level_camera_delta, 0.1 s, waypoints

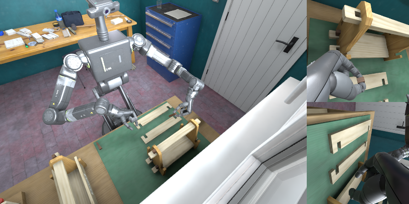R -107 761 469, 53 61 -59, 63 18 76, 14, tips 15 26 124, 15 68 126, 7 43 71, -10 40 64, -21 39 59. L 148 733 542, -87 43 -24, -46 -53 71, 1, tips 16 -34 125, 16 -57 126, 6 -45 63, -10 -42 56, -22 -42 51. Base. Camera 880, 1 75 66, 100 -1 0

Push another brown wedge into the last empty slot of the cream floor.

R406527464511507502499t500499500i500499500m500500503r500500501l500500500 L568514496465497448499t500489497i502512496m500500500r501500500l500500500 B501500500
